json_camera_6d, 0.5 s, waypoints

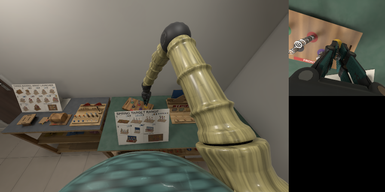R 19 69 1002, 0 70 71, 92 27 -27, 10. Base. Camera 1665, 0 -70 -71
{"arm": {"position": [0.019, 0.069, 1.002], "rotation": [0.387, -0.654, 0.650, 0.922, 0.275, -0.272], "gripper": 0.010}, "base": [0.000, 0.000, 0.000]}

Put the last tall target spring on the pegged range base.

{"arm": {"position": [0.019, 0.076, 1.009], "rotation": [0.387, -0.654, 0.650, 0.922, 0.275, -0.272], "gripper": 0.000}, "base": [0.000, 0.000, 0.000]}
